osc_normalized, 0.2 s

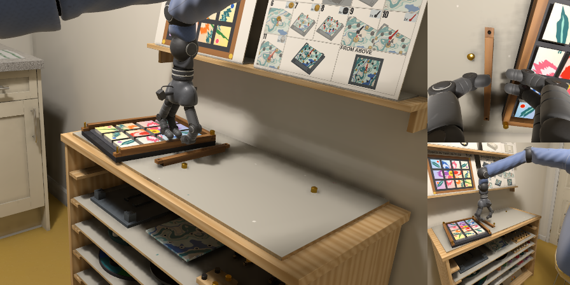R 750 -162 64, -1 1 -100, 26 97 1, 25, tips 0 -26 159, 15 22 160, -15 22 160. Base. Camera -245 -902 493, 80 50 -33, 55 -83 7

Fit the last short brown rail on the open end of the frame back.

[0.070, -0.136, -0.034, 0.002, 0.000, -0.006, 0.70, 0.000, 0.001, -0.006, 0.000, -0.010, -0.007, 0.000, -0.014, -0.007, 0.000, 0.000, 0.000]
